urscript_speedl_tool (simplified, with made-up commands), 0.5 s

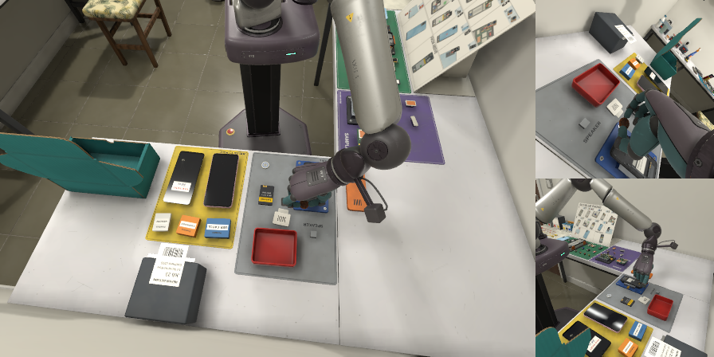R 75 557 216, 0 100 1, -100 0 -7, 8, tips 18 30 107, 18 62 108, 6 44 67, -10 41 60, -21 41 54. Base. Camera 609, -1 89 46, 100 1 0

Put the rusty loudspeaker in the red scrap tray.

speedl(in_tool([0.116, 0.114, 0.008, 0.00, 0.00, -0.62]), a=5)
rq_move(255)
set_thumb([0.000, 0.004, -0.001])
set_index([0.001, -0.004, 0.000])
set_middle([0.000, 0.002, -0.004])
set_ring([0.000, 0.002, -0.004])
set_little([-0.001, 0.000, -0.004])
set_base([0.000, 0.000, 0.000])
